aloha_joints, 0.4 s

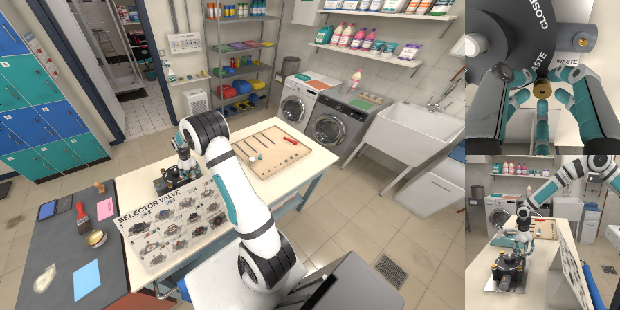R joints -2 43 90 -1 46 143, 654 17 100, 1 -1 -100, -77 -63 0, 39, tips 0 -27 146, 25 -8 147, 16 22 146, -17 23 147, -26 -8 147. Torso joints 767. Base. Head -33 44. Camera 12 142 856, 59 -39 -70, -55 -83 0
[-0.032, 0.756, 1.576, -0.017, 0.798, 2.498, 0.25, 0.000, -0.027, 0.146, 0.025, -0.008, 0.147, 0.016, 0.022, 0.146, -0.017, 0.023, 0.147, -0.026, -0.008, 0.147, 0.767, 0.000, 0.000, 0.000, -0.584, 0.776]

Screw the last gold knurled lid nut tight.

[-0.028, 0.757, 1.575, -0.001, 0.801, 1.647, 0.24, 0.000, -0.027, 0.146, 0.026, -0.008, 0.147, 0.016, 0.022, 0.146, -0.017, 0.023, 0.147, -0.026, -0.008, 0.147, 0.767, 0.000, 0.000, 0.000, -0.584, 0.776]
